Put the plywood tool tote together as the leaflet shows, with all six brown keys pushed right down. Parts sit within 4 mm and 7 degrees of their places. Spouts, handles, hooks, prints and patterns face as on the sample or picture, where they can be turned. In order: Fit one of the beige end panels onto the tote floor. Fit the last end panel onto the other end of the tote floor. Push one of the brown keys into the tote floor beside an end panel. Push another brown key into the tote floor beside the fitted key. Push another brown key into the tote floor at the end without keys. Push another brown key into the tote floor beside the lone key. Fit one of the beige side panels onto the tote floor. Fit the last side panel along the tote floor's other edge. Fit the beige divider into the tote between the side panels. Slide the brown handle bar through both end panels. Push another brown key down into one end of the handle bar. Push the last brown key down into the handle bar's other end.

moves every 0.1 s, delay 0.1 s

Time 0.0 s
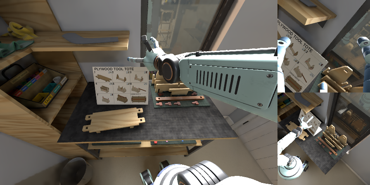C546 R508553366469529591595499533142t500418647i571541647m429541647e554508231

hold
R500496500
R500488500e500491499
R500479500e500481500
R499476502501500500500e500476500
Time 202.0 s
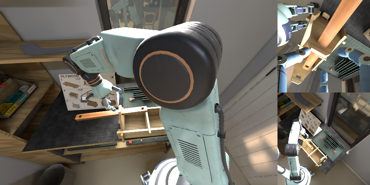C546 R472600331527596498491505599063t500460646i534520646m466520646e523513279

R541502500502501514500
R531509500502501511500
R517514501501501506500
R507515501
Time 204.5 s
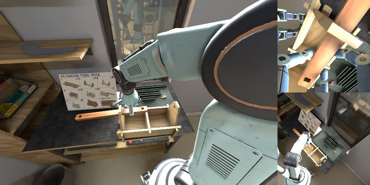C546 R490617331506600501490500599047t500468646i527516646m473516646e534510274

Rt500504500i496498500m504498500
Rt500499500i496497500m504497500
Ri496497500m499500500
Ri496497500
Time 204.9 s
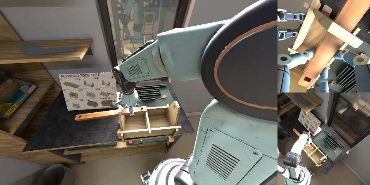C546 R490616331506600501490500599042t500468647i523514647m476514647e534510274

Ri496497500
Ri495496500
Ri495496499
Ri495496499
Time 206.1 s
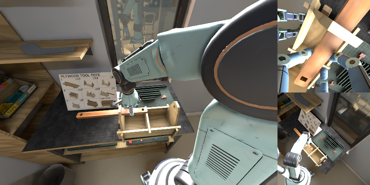C546 R490616331506600501490500599038t500464647i512510648m474515647e534510274

Ri494493498
Rt500502499i493493498
Ri496495498m501499500
Rt500510497i490491493m509495497
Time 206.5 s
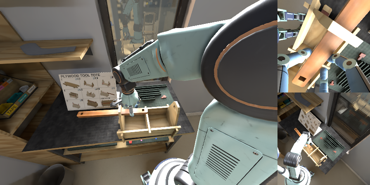C546 R490616331506600501490500599036t500463647i508508648m474515647e534510274

Rt500517495i483486487m517490493
Rt500521493i479484483m520488490
R501502500499500503500m514492493
R502503500499501505500t500521493i487484488m508495496
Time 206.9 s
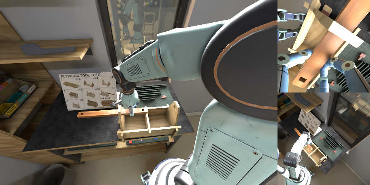C546 R490617331504600500490501599022t500466646i499508644m488508641e534510274

R504502500500502505500m508495495
R506501500t500520493
R509501501
R511501502
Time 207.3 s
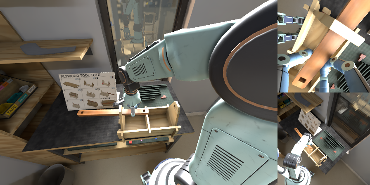C546 R492618331500600500491500600022t500466646i500508644m488508641e536509272

R516500502
R520500502
R522500502
R522500503
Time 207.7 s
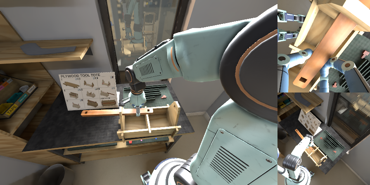C546 R500618332499600500491500600022t500466646i500508644m488508641e538508270

R522500503501500496500i488483488m508494496
R522500503501500493500
R521500502501501491500
R521500502501501489500
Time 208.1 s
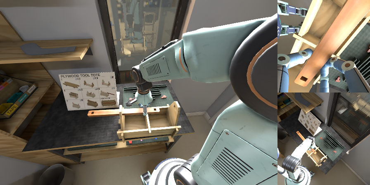C546 R511618333510600501491500600022t500466646i500508644m488508642e540508269

R520500502501500489500
R520500502501500489500
R519500502501500489500
R518500502501500489500
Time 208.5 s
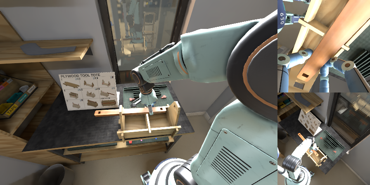C546 R519618334523597502491501600022t500466646i500508644m488508642e539508270

R517500502502500490500
R517500501502501490500i489482489
R515500501501501491500
R512500502501500492500
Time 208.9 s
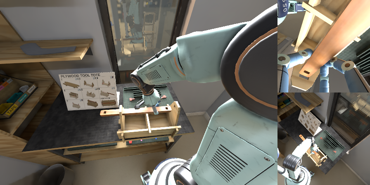C546 R526618334537593503491500600022t500466646i499508644m488508642e538509271

R507500501
hold
hold
hold
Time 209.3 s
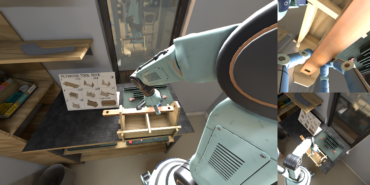C546 R528618335540592504491500600022t500466646i499508644m488508642e538509272

R503500502499500499500
R505500503499499500500
R506501504499498500500
R506501503499499500500
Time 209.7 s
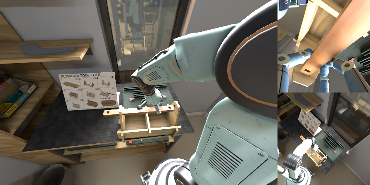C546 R529618336540592503489501599022t500466646i499508644m488508642e538509272

R505500502
R505500501i490481489
R505500501
R505500501
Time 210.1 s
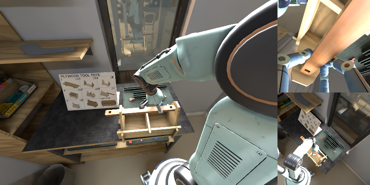C546 R532618336540592503489502599022t500466646i499508644m488508642e538509272

R505499501
R505500500
R504501500500500500500
R503501500
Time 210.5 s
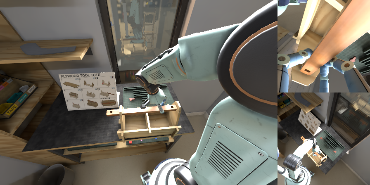C546 R533618336540592503489502599022t500466646i499508644m488508642e539509272

R504502500499500501500
R504503500
R505503500
R504502500
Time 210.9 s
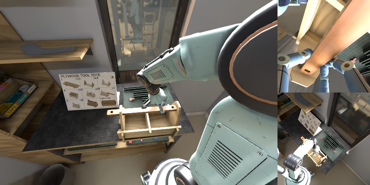C546 R534619336539592502489503599022t500466646i499508644m488508642e539509272

R503501500i491480489
R504501501
R506500501
R506499500
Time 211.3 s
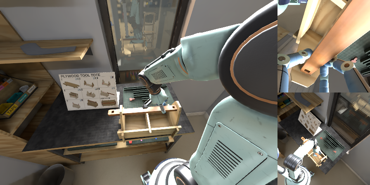C546 R536618337539592502489503599021t500466646i499508644m488508642e539509272

R504500500501500499500
R501500500
hold
hold
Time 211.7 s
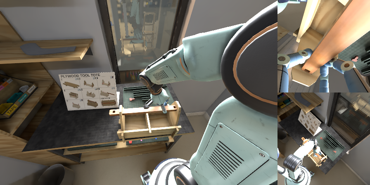C546 R537618337539592503489502599021t500466646i499508644m488508642e539509271

R505500501
R509500501499500500500
R510500501
R510500501
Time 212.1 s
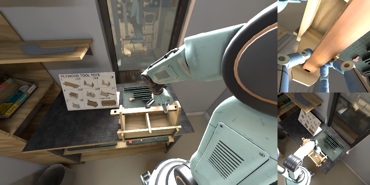C546 R540618337539592502489503599021t500466646i499508644m488508642e540509271

R510500501i492479489
R509500501
R506500501
R503500501499500500500
